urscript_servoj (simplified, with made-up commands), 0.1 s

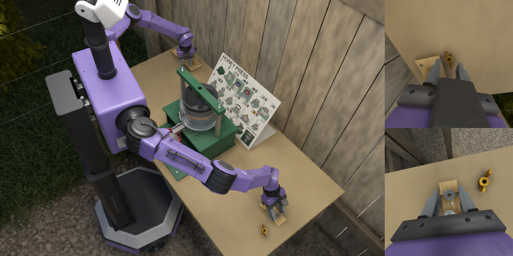R joints 75 56 58 68 -100 -62 -47, 503 -557 35, 7 -48 -88, -99 -14 0, 46. L joints 83 49 56 63 89 62 69, 546 428 61, 0 0 -100, -97 26 0, 40. Torso joints 772. Base. Camera -50 -888 1394, 26 54 -80, 89 -45 -1
right: servoj([1.3122, 0.9776, 1.0143, 1.1856, -1.7454, -1.0899, -0.8142])
right: rq_move(130)
left: servoj([1.4490, 0.8576, 0.9704, 1.1054, 1.5569, 1.0779, 1.1987])
left: rq_move(147)
set_torso([0.772])
set_base([0.000, 0.000, 0.0000])

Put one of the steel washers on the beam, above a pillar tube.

right: servoj([1.2847, 0.9700, 1.0338, 1.1646, -1.7500, -1.0704, -0.8262])
left: servoj([1.4577, 0.8638, 0.9680, 1.1162, 1.5523, 1.0816, 1.2018])
set_torso([0.769])
set_base([0.000, 0.000, -0.0001])
